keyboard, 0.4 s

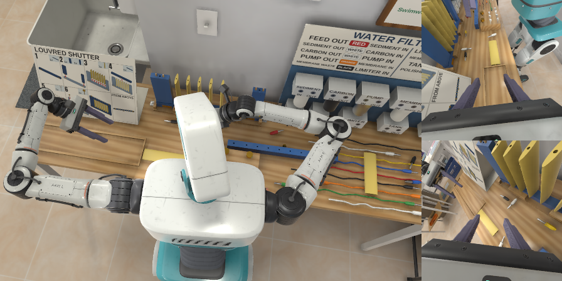R -57 1158 601, -68 73 11, 70 60 38, 70. L -400 1194 595, 66 75 -11, -15 0 -99, 70. Base. Camera 2106, 0 91 42, 100 0 0

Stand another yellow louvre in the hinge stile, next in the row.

R> a29 f47 s35 i19 q21 l5
